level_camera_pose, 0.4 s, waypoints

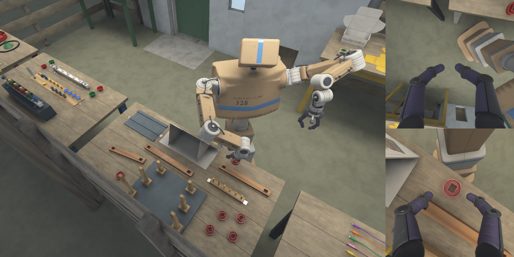R 236 1266 732, 2 92 38, 100 0 -5, 69, tips 0 -43 146, 0 43 147. L 610 997 770, 4 100 -2, -91 5 40, 20, tips 0 19 146, 0 -18 147. Base. Camera 2200, -3 79 61, 100 4 0
R559816433502592538600500495069t500500500i500500500 L653749443504600498409505540020t500500500i500500500 B500500500

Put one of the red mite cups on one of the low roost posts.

R561818437501591542600500498069 L653749443504600498409505540021
